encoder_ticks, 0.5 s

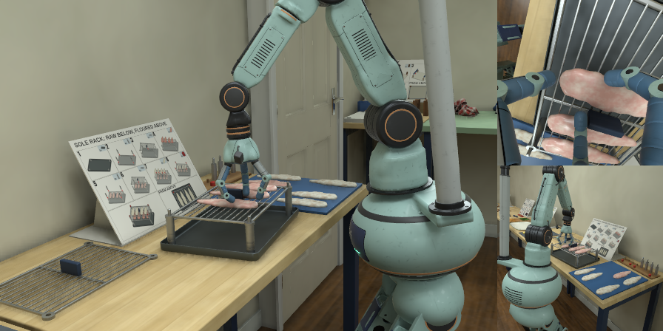R joints -4 12 124 4 40 33, 356 39 116, -7 5 -100, 83 -54 -9, 63, tips 0 -39 141, 34 19 140, -35 21 141. Torso joints 286. Base. Camera 360 1325 495, -1 -97 -23, -100 2 -4
2004,2189,3460,2098,2505,2429,63,0,-39,141,34,19,140,-35,21,141,286,0,0,2048

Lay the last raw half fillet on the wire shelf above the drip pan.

2171,2122,3471,2105,2582,2250,68,0,-42,145,36,21,145,-36,21,144,286,0,0,2048
